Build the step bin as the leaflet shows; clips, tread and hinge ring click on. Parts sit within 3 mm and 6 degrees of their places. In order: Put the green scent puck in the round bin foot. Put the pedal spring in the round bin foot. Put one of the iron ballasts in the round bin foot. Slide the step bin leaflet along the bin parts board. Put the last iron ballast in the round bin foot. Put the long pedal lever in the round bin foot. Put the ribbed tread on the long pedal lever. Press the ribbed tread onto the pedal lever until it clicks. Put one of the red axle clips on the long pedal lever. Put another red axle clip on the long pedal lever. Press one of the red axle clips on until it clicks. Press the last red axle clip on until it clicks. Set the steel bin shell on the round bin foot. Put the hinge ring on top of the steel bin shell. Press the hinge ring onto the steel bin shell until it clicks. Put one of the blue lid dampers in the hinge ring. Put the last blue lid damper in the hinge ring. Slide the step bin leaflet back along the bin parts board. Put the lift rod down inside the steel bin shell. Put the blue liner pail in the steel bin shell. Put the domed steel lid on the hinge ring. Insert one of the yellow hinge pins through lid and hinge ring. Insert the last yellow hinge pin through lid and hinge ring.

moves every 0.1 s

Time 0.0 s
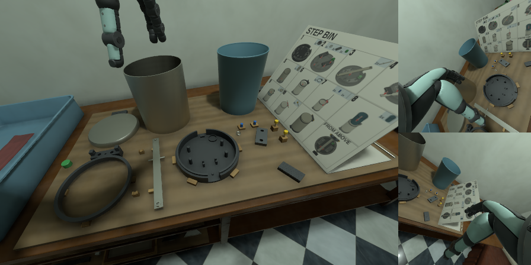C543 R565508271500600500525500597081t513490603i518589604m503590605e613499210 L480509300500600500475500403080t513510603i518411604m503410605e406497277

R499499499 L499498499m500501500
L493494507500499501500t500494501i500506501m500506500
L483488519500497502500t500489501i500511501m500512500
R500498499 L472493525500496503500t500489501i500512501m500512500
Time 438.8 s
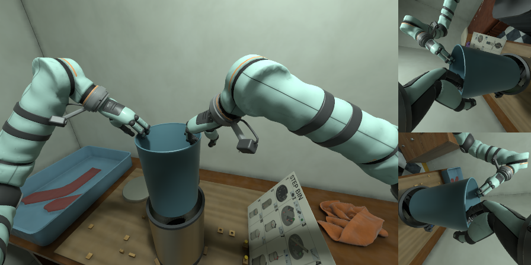C527 R501549331513586549404499527024t512521605i518558605m503558606e582540284 L455549345514587548404501527023t513479605i518442605m504443605e393563300

R504498498500501500500i499488497
Lm500508497
hold
Rm500489496 L497498500m500509497
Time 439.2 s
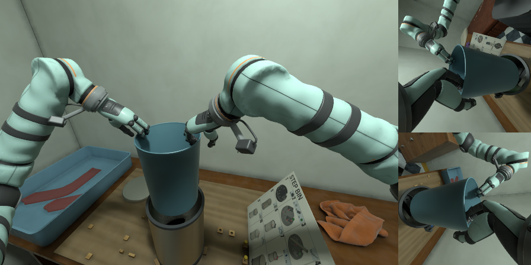C527 R501549331513586549404499527024t512521605i518558605m504558605e581540284 L455549345514587548404501527024t513479605i518442605m503442605e392563300

hold
Rm500488496
Li500514495
Ri500488497m500488496
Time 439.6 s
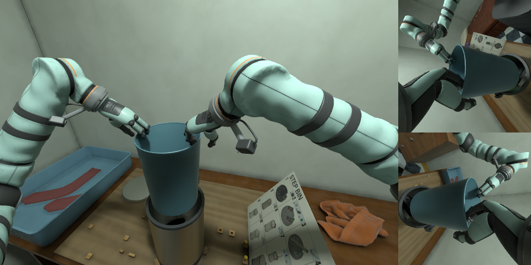C527 R501549331513586549404499527024t512521605i518558605m504558605e581540284 L455549345514587548404501527024t513479605i518442605m503442605e392563300

hold
Lm501509498
Li499514496
Ri499487497
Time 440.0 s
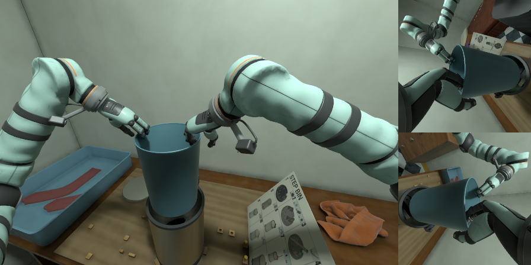C527 R501549331513586549404499527024t512521605i518558606m503558605e581540284 L455549345514587548404501527023t513479605i518442605m504443605e392563300

R505500499i499487496 L498500500500500501500m500509497
R505504499499500500500 L499504500499500501500
R505506499498500500500m500488495 L499506500498499501500i499515496
R505503499 L498503500
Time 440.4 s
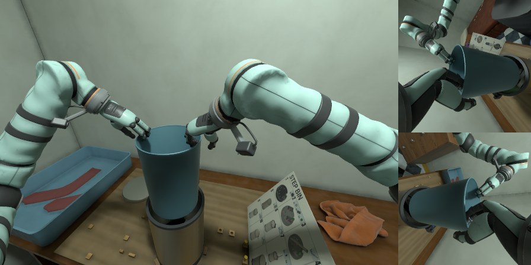C527 R501550332512587548404499527023t512521605i518557605m503557605e582541284 L455550345514587546404501527024t513479605i518442605m504442606e392564300

hold
hold
hold
Lm500510496
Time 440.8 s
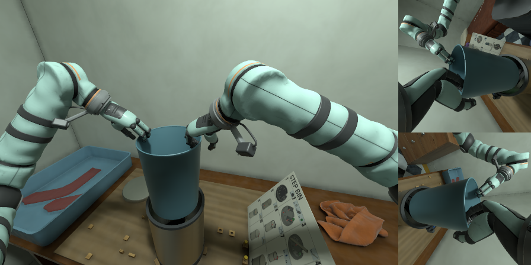C527 R501551332512587547404499527023t512521605i518556605m503557605e582541284 L455551345514588546404501527024t513479605i518442605m504442606e392564300

Li499516495
Ri499489497
hold
hold
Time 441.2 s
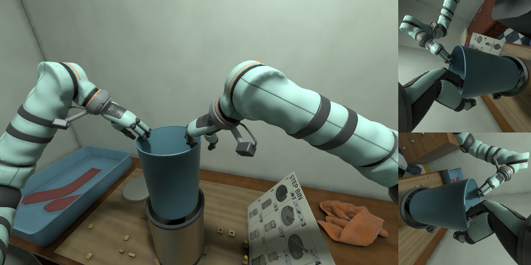C527 R501551332512587547404499527023t512521605i517557605m503557605e582541284 L455551345514588546404501527023t513479605i517443605m503443605e392564300

Rm501489496
Li500516495
R505499498501501500500m501490496 L497498500502500500500
R505499498503501500500 L497498500503500500500m500509496
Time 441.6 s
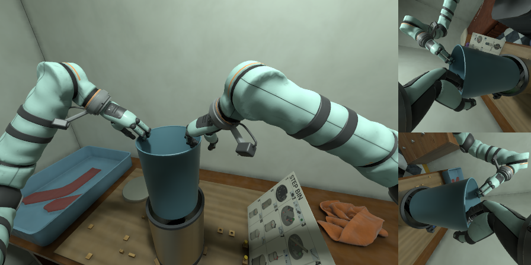C527 R501551331512587548404499527023t512521605i517557605m503557605e582542284 L455551345514587547404501527023t513479605i517443605m503443605e392565300

R505499498504500499500 L498498499503499501500
R505499498503500499500 L498498499504499501500i500516495
R505499498502501500500
Lm500509497
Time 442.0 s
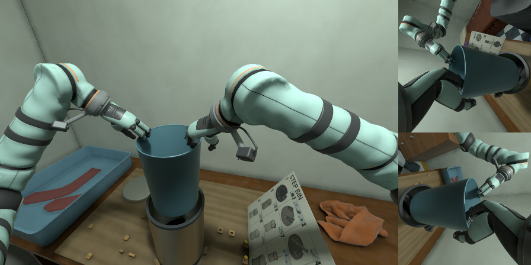C527 R501551332512585551404498527024t512521605i517557605m503557605e583542284 L455551345514585550404500527023t513479605i518443605m503443605e392566300

hold
Li499515495
Ri500488496
Rm501489496
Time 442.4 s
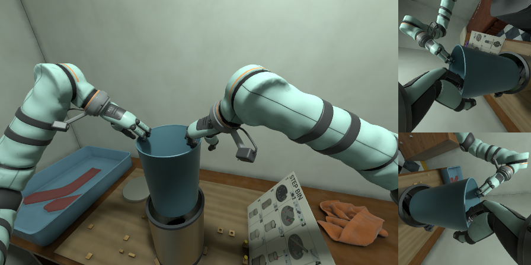C527 R501552332512585551404498527024t512521605i517557605m503557605e583542284 L455551345514585550404500527023t513479605i518443605m503443605e392566300

hold
Lm501509497
hold
Lm501508497
hold
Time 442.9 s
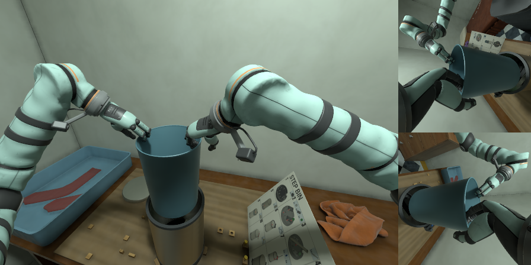C527 R501552332512585551404497527024t512521605i518557605m505557605e583542284 L455551345514585550404500527023t513479605i518443605m503443605e392566300

R505498498499500499500m499489496 L497498500499500500500
R505497498498500499500 L497498500498500501500
R504497499497501500500 L497498499498499501500
L497498499
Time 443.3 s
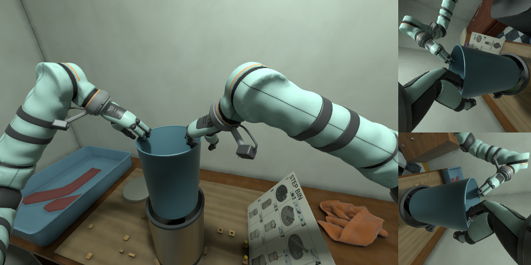C527 R501551332512586549404499527024t512521605i518557605m503558605e582541284 L455551345514587548404500527023t513479605i518443605m504443605e392565300

hold
L497498500500500501500
R505499498m501488495
hold
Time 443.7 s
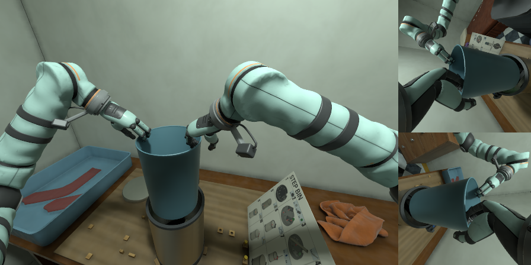C527 R501551331512587548404499527024t512521605i518557605m503558605e582541284 L455551345514587547404500527023t513479605i518443605m504443605e392565300

hold
Ri500487497
hold
R505499498 L497500499m500508498
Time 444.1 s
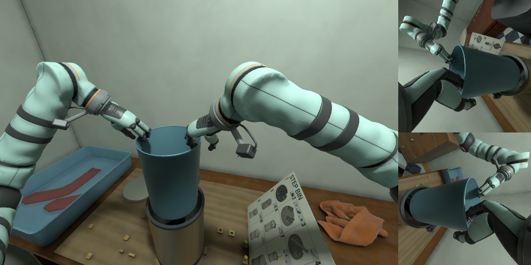C527 R501551331512587548404499527024t512521605i518557606m504557605e582541284 L455551345514587547404500527023t513479605i518443605m504443605e392565300

R505505498502500499500 L497506499501499500500
R505513498503500499500 L497513500503499500500
R504520498m499488495 L497519500e501524496
R504525498e504521501 L498525500501500500500m501509497
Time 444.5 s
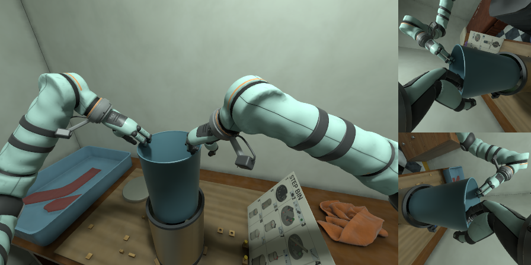C526 R501557332513585550404499527024t512521605i519557606m504557605e583546284 L455557345514586549404501527023t513479605i518442605m503442606e392571299

R505530499e506525500 L498530500
R505534499i499487496e504527500 L497533500
R505535498 L497534499
R505534498 L497535499
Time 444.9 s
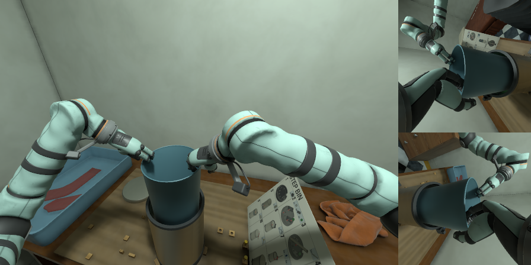C527 R502572331513586550404498527023t512521605i518557606m502557605e585557284 L455572345515586549404501527023t513479605i518442605m504443606e393584295

R504535498i499488496 L497534500i499516495
R504535498 L497535500m500509496
R505535498i499488496m501489496 L497535499e507529486
R505535498 L497534499m499508496e509529486
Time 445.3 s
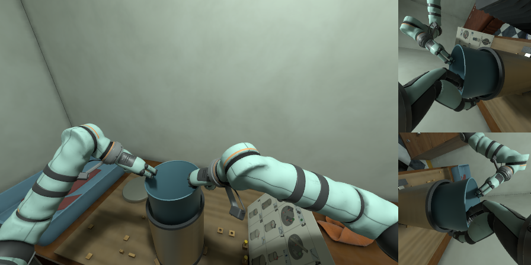C526 R501586331513586550404498527023t512521605i518557605m502557605e586568283 L455586345515586549404501527023t513479605i518443605m504443605e395597289

R505534499m502489496 L497533500e509526486
R505532499 L497531500e509523486
R504528498 L497527500e508519487
R504522498i499488496 L497522500i500516495e507515489
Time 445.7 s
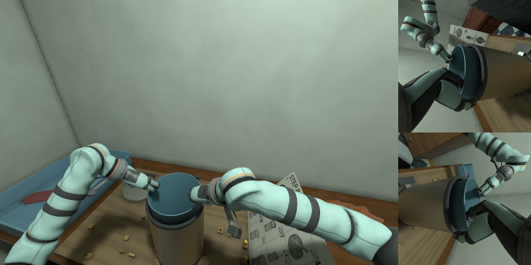C527 R501602331513586550404498527023t512521605i518557605m504557605e586578280 L455602345515586549404501527023t513479605i517443605m503443605e399607283

R505518498 L497517499e506512491
R505514499 L497513499
R505507499 L497507500
Ri500489497
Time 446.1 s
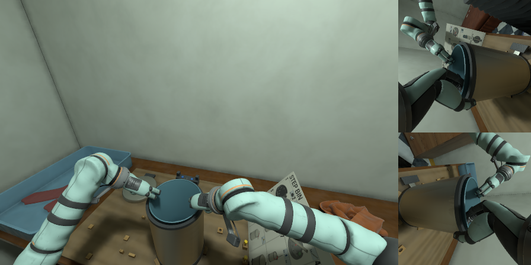C526 R501608332513586550404498527023t512521605i517557605m504557605e586582279 L455608345515586549404501527023t513479605i518443605m503443605e402612280

Lm501508498
L496499500
R504500498i500489497
R504501499 L496500500
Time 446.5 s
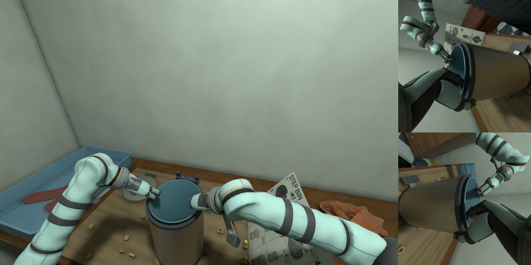C526 R501608331513586550404498527023t512521605i517557605m504557605e586582279 L455608345515586549404501527023t513479605i518443605m504443605e402612280

R504503499m500489496 L496502500
R504504499 L497503500
R504504499 L497503500
R505504498 L497504500
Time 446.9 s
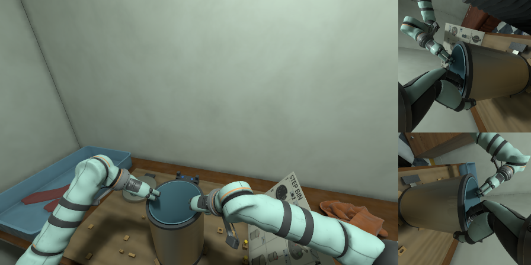C526 R501610332513586550404498527023t512521605i518557605m504557605e586584279 L455610345515586549404501527023t513479605i518443605m504443605e402613279

R505504498 L497503499
Rm500489496 L496501499
hold
L497500501i498516495
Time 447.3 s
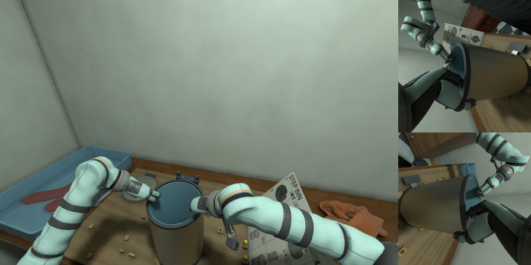C526 R501611332512585550404498527023t512521605i518557605m504557605e586584279 L455611345515586549404501527023t513479605i518443605m504443605e402613279

R505501500
Rt501498500i500491498m500492497 Lt500502500i499514495m500505497
Rt501492500i500498499m499499498 Lt500508500i500507497m500499498
Ri500500499m499501498 Li500505497m500496498
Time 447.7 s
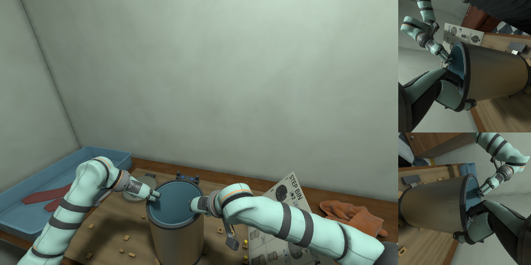C526 R501611332512585550404498527026t513519605i518558605m503558605e586584279 L455611345515586549404501527025t513481605i517443605m503442605e402613279

Ri500501499m500502498 Li500503498m500495499
Ri500501499m500501499 Li500503498m500496500
Ri500501500m501501500 Li500503499m500496501
Ri500501500m501501501 Li501503499m500497501
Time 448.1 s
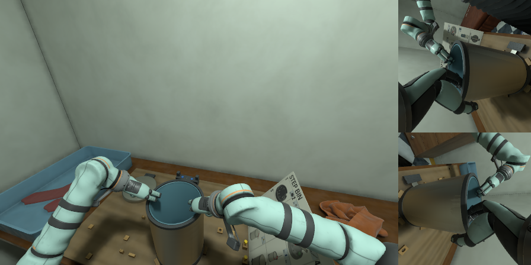C526 R502612332513585550404499527036t513514605i518562605m503562604e586585278 L454611345514586549404501527035t513486605i517439604m503437604e402613279

Ri500501500m501502501 Li501502500
Ri500501500 Li501501500m500499501
Ri500501500m500501500 Li500500501m500499501
Rm500501500 Li500499501
Ri500501500m500501500
Li500499500
Li500498500
hold
Li500498500
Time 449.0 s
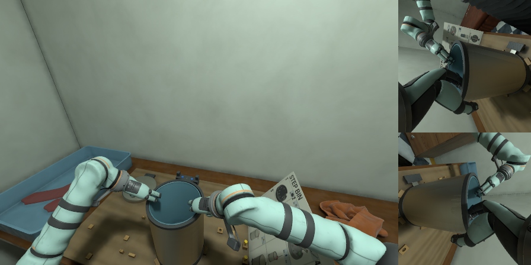C526 R502612332513585550404499527039t513513605i518565605m504565605e586585278 L454611345514586549404500527038t513487605i518436605m503434605e402613278

R501499499 L502498499i500498500
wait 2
L501499498
hold
R501493498 L501493498
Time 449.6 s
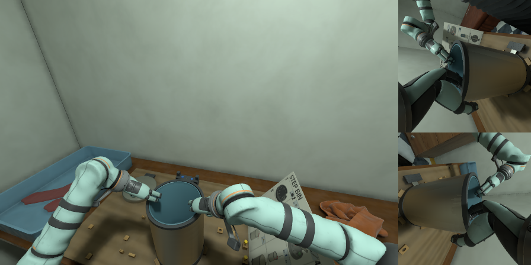C526 R502612332513585550404499527039t513513605i518565605m504565605e586585278 L454611345514586549404500527039t513487605i518435605m503434605e402613278

R501484498 L501483499
R501479499 L501479499
R501480499 L501480499e497490510
R501485499 L500485499
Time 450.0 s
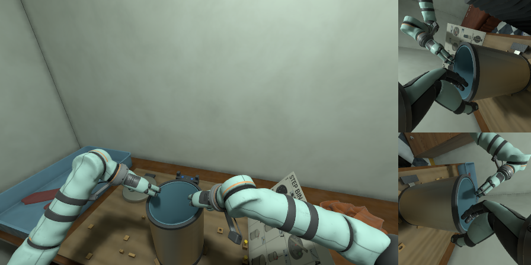C526 R502606332513585550404499527039t513513605i518565605m504565605e587580280 L455605345514586549404500527039t513487605i518435605m503434605e400609282

R501492499
L501497498
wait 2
Lt500501500i500499501
Lt500506500i499493501m500509496
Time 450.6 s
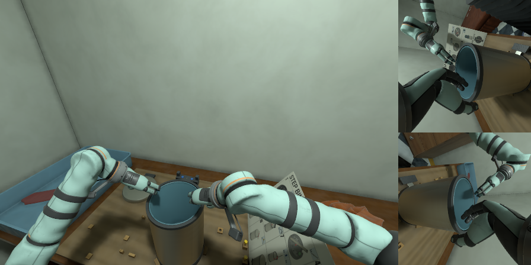C526 R503603332513585550404499527039t513513605i518565605m504565605e587579280 L454603345514586549404500527040t513487605i518434605m503434605e399608283

Lt500514501i497485501m501522483
Lt500520499i496480498m501528466
Lt500519498i496483497m501519466
Lm501508477
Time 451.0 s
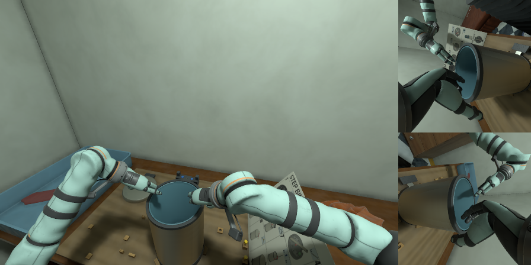C526 R503603332513585550404499527039t513513605i518565605m504565605e587579280 L455603345514586549404500527054t513505605i514415605m504462575e399608283

Li499496499m501502490
Lm501501495
Lm500500496
Rt500499500i500502501
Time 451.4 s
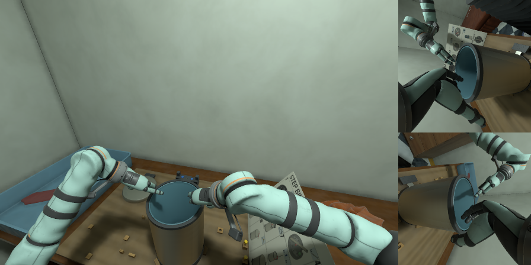C526 R503603332513585550404499527039t513513605i518565605m504565605e587579280 L455603345514586549404500527061t513511603i513411604m505464564e399608283

Rt500494501i499508502m500491496
Rt500486501i497516501m501477482
Rt500480499i496519498m501473466
Rt500482498i496516497m501482467
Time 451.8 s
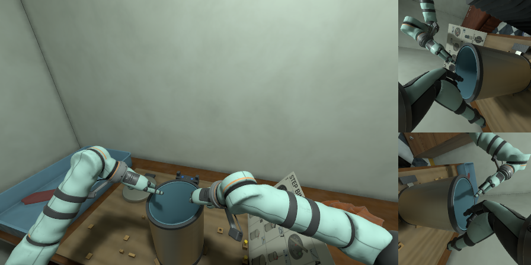C526 R503603332513585550404499527048t513501606i516580606m504544588e587579280 L455603345514586549404500527061t513511603i513411604m505463563e399608283

Ri498509498m500493476
Ri499504499m501498491
Rm500499495
hold
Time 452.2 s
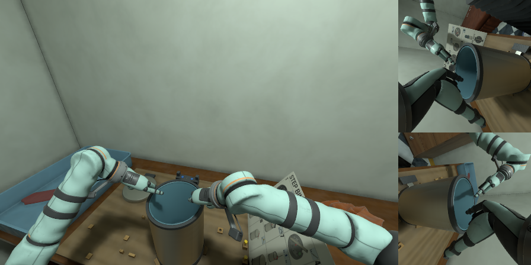C526 R503603332513585550404499527060t513490603i513588604m505537565e587579280 L455603345514586549404500527061t513511603i513411604m505463563e399608283

Re503489502
R500498498m500500499e506466506
Re505449508
Re502445506
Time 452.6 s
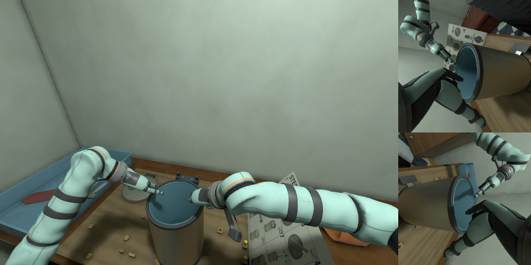C526 R502603332513585551404499527060t513490603i513588604m505537563e589566282 L454603345514586549404500527061t513511603i513411604m505463563e399608283

Re497447504
Re491447502
Re487449500
Re482451498
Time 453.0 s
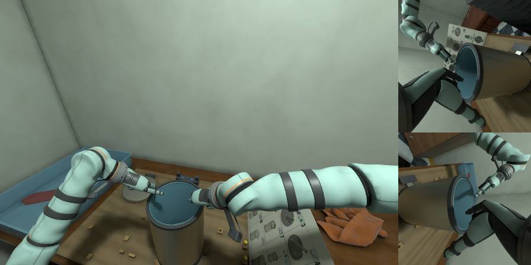C526 R502604332513585551404499527060t513490603i513588604m505537563e586543283 L455603345514586549404500527061t513511603i513411604m505463563e400609282

R501499498e483465498
Re490484499
hold
hold
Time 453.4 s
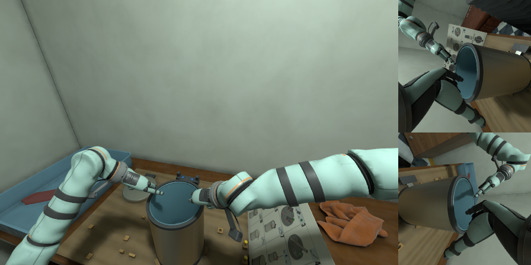C526 R503604332513585550404499527060t513490603i513588604m505537563e582533282 L455603345514586549404500527061t513511603i513411604m505463563e400608283

hold
hold
hold
R501481496499505502500t500507501i499496501 L502479499499498500500t500496501i500504501
R502462493498510504500t500509501i499491501 L506460499499496499500t500491501i500509501
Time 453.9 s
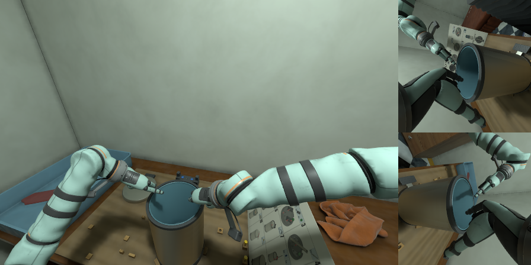C526 R503600331514586549405498530058t513491604i513587605m505537563e582531281 L455600345514586549403501526060t513510603i513412604m505463563e398605284

R503454489498512504500i500489501 L512454501498493499500t500491501i500511501e495469525
R504451488497513505500t500505500i500498499 L517454505496490498500t500493500i500507500e501468529
R507451490497514506500t500505500 L521461509494487497500t500495500i500505500e507470528
R510452495497515506500i500501499 L525469513493485496500i500503500e512475526
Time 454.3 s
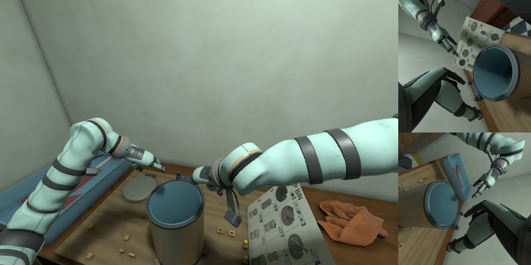C526 R504580327516589543413492549045t513500604i513578605m505537563e583516274 L461581348509589545401504511045t513500604i513423605m505463563e398591296

R515458506497515506500t500503500i500498500 L526474516494484496500t500492501i500508501m500500498e516478524
R520466517497515506500t500507501i500492501m500500498 L526478516494483496500t500498500i500501500m500500499e518480523
R525475528497515505500t500501500i500499500m500500499 L527479516494483496500e519481521
R529485535497515505500t500505500i500495500 L527481516494484496500m500500501e521481520
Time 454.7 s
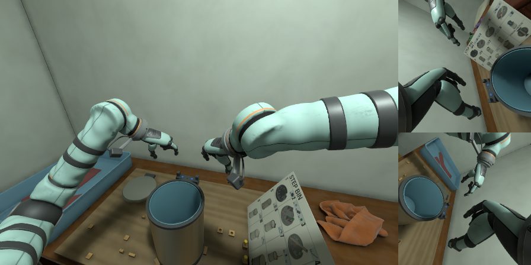C526 R511566332517592535426488566038t513505605i513575606m505537562e585509268 L471572354504593537401509488038t513496605i513427606m505463562e405580307

R531493539497515506500t500497500i500502500m500500501 L526481517493484495500e522481518
R531501539497514506500i500501500 L526483516493483496500e524482517
R529506536498513505500 L525483515494483496500
R526510531499512504500 L525484515494484496500
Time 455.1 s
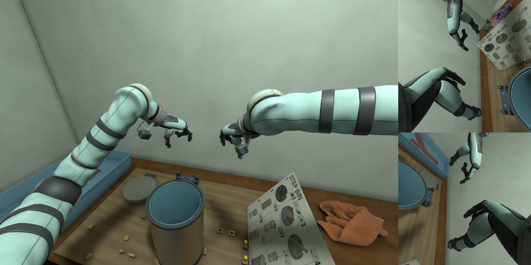C527 R525565351515596526445486583040t513503605i513575606m505537562e586514271 L483564362500597526410512459040t513497604i513425605m505463562e415571314

R521510523499510503500 L524485515494484496500
R515508516500507502500 L522486515494483496500
R508503508500504501500 L521487514494483496500
L520488514494484496500
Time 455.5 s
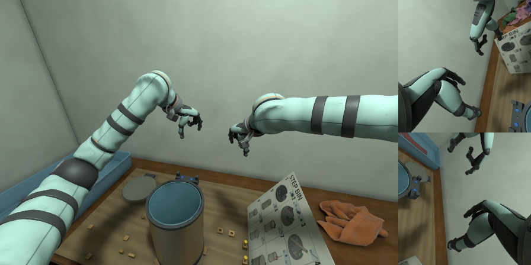C527 R532569359514596523455486588041t513503605i513575606m505537563e585518274 L492559368501599517422511439040t513497604i513425605m505463563e425562318

L519491514494484497500
L517493514494483497500
R500499498 L514495513494484496500
L512498512493484496500
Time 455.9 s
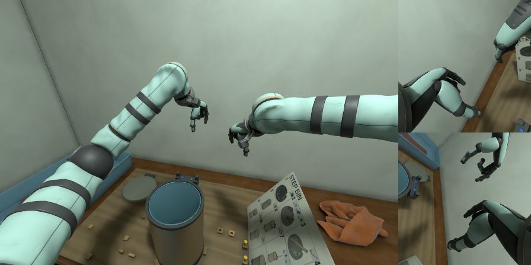C527 R532569359514596522456486589041t513503605i513575606m505537563e585518274 L499555375503600507440507420040t513497604i513425605m505463563e436555321

L511499511494484497500
L509499510495486497500
L507499507496489497500
L505499504497492498500
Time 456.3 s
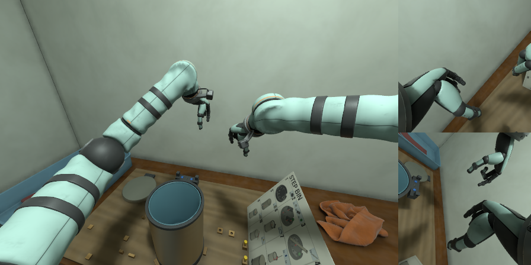C527 R532569359514596522456486589041t513503605i513575606m505537563e585518274 L504555380508600497462501408040t513497604i513425605m505463563e443551321

L503499501499496499500
hold
hold
hold
hold
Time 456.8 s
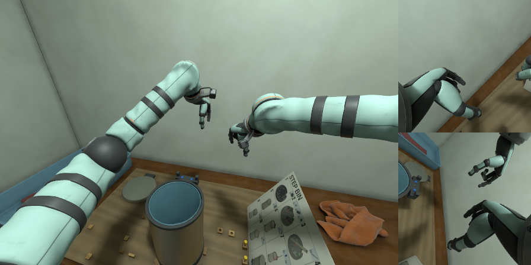C527 R532569359514596522456486589041t513503605i513575606m505537563e585518274 L505555381509600497465500406040t513497604i513425605m505463563e444550321

hold
L499498498
hold
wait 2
B500502500
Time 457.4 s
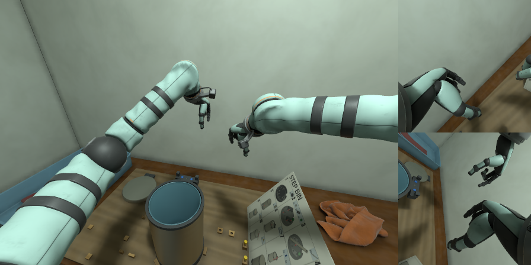C527 R532569359514596522456486589041t513503605i513575606m505537562e585518274 L505555381509600497465500406040t513497604i513425605m505463563e444550321

B499506499
B497513498
B496521497
B495528496
